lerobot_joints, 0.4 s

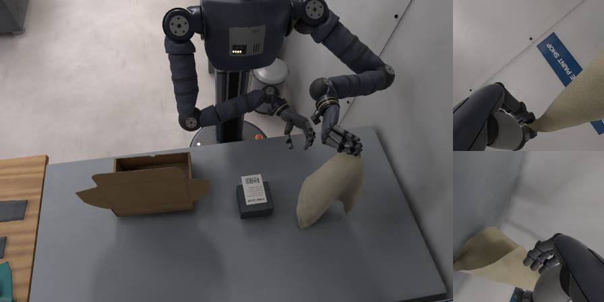R joints 37 3 -89 109 -38 -74 -9, 433 153 184, 96 -17 -21, 17 99 0, 37, tips 15 21 124, 21 72 125, 4 73 125, -13 73 121, -28 75 109. L joints 58 47 -57 128 -11 -70 -16, 604 211 436, 81 58 5, -58 81 -9, 0, tips 13 -40 124, 21 -48 125, 5 -49 125, -12 -47 121, -28 -49 110. Torso joints 799. Base. Camera 986 -214 1196, -49 9 -87, 14 99 3
{"right_j1.pos": 36.6, "right_j2.pos": 2.8, "right_j3.pos": -89.1, "right_j4.pos": 108.9, "right_j5.pos": -38.0, "right_j6.pos": -74.4, "right_j7.pos": -9.5, "right_grip.pos": 38, "right_thumb_x.pos": 14.8, "right_thumb_y.pos": 20.9, "right_thumb_z.pos": 124.2, "right_index_x.pos": 20.7, "right_index_y.pos": 72.4, "right_index_z.pos": 124.9, "right_middle_x.pos": 4.1, "right_middle_y.pos": 72.7, "right_middle_z.pos": 125.2, "right_ring_x.pos": -12.7, "right_ring_y.pos": 72.8, "right_ring_z.pos": 121.3, "right_little_x.pos": -27.7, "right_little_y.pos": 74.8, "right_little_z.pos": 109.2, "left_j1.pos": 58.0, "left_j2.pos": 47.4, "left_j3.pos": -56.8, "left_j4.pos": 127.9, "left_j5.pos": -11.0, "left_j6.pos": -70.2, "left_j7.pos": -16.2, "left_grip.pos": 0, "left_thumb_x.pos": 12.7, "left_thumb_y.pos": -40.2, "left_thumb_z.pos": 124.3, "left_index_x.pos": 21.4, "left_index_y.pos": -48.4, "left_index_z.pos": 125.0, "left_middle_x.pos": 5.3, "left_middle_y.pos": -49.1, "left_middle_z.pos": 124.9, "left_ring_x.pos": -12.2, "left_ring_y.pos": -46.8, "left_ring_z.pos": 121.3, "left_little_x.pos": -27.9, "left_little_y.pos": -49.2, "left_little_z.pos": 109.5, "t1.pos": 799.4, "forward.pos": 0.0, "left.pos": 0.0, "turn_left.pos": 0.0}

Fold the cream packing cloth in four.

{"right_j1.pos": 36.5, "right_j2.pos": 1.4, "right_j3.pos": -88.6, "right_j4.pos": 107.7, "right_j5.pos": -40.8, "right_j6.pos": -76.3, "right_j7.pos": -9.2, "right_grip.pos": 38, "right_thumb_x.pos": 14.4, "right_thumb_y.pos": 20.1, "right_thumb_z.pos": 124.3, "right_index_x.pos": 20.7, "right_index_y.pos": 72.3, "right_index_z.pos": 124.9, "right_middle_x.pos": 4.1, "right_middle_y.pos": 72.9, "right_middle_z.pos": 125.4, "right_ring_x.pos": -12.7, "right_ring_y.pos": 72.8, "right_ring_z.pos": 121.3, "right_little_x.pos": -27.1, "right_little_y.pos": 74.8, "right_little_z.pos": 109.5, "left_j1.pos": 60.6, "left_j2.pos": 42.1, "left_j3.pos": -57.4, "left_j4.pos": 126.3, "left_j5.pos": -11.2, "left_j6.pos": -75.7, "left_j7.pos": -18.8, "left_grip.pos": 0, "left_thumb_x.pos": 19.7, "left_thumb_y.pos": -74.5, "left_thumb_z.pos": 106.5, "left_index_x.pos": 18.5, "left_index_y.pos": -28.4, "left_index_z.pos": 115.4, "left_middle_x.pos": 4.9, "left_middle_y.pos": -40.0, "left_middle_z.pos": 120.4, "left_ring_x.pos": -12.2, "left_ring_y.pos": -46.8, "left_ring_z.pos": 121.3, "left_little_x.pos": -27.9, "left_little_y.pos": -49.2, "left_little_z.pos": 109.5, "t1.pos": 799.4, "forward.pos": 0.0, "left.pos": 0.0, "turn_left.pos": 0.0}
